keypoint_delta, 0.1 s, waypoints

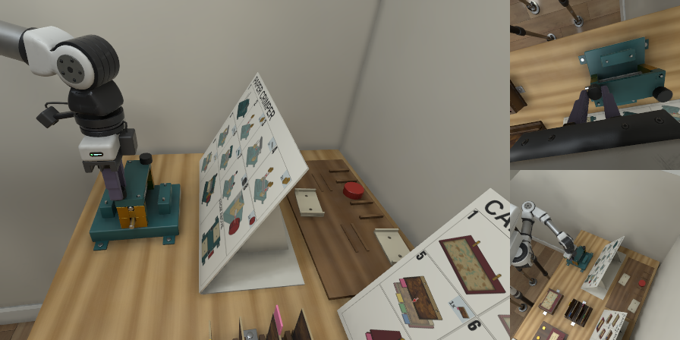R -227 353 428, 0 100 0, -18 0 98, 25. Base. Camera 480, 4 57 82, 100 -7 0

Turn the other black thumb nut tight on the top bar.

R500499500503500489498500510 B500500500
